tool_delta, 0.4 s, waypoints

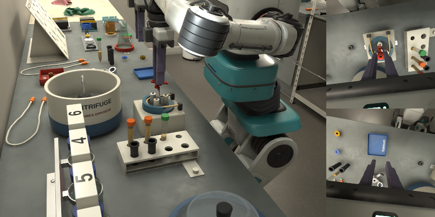R -88 383 1295, 0 100 0, 30 0 -95, 31. L -6 399 912, 0 100 0, 29 0 -96, 21. Base. Camera 563, 1 48 88, 100 -2 0

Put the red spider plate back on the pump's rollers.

R500500500500500500500 L500500510500500500489 B500500500
